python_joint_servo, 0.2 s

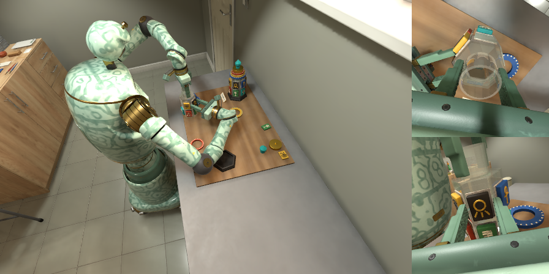R joints 35 44 -33 100 -69 95 -113, 401 -123 109, -34 94 3, 94 34 0, 40. L joints 126 0 -98 100 -97 94 -122, 384 -74 168, 1 0 -100, 19 98 0, 52. Torso joints 227. Base. Camera 45 -826 787, 30 55 -78, 80 -59 -11
right.servo_j([0.618, 0.770, -0.574, 1.753, -1.208, 1.653, -1.977])
right.gripper.move(0.040)
left.servo_j([2.198, -0.004, -1.708, 1.751, -1.696, 1.647, -2.135])
left.gripper.move(0.052)
torso.move(0.227)
base.move(0.000, 0.000, 0.000)

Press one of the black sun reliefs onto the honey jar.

right.servo_j([0.617, 0.763, -0.576, 1.756, -1.207, 1.649, -1.973])
right.gripper.move(0.046)
left.servo_j([2.192, -0.013, -1.715, 1.744, -1.700, 1.643, -2.134])
left.gripper.move(0.042)
base.move(0.000, 0.000, -0.001)
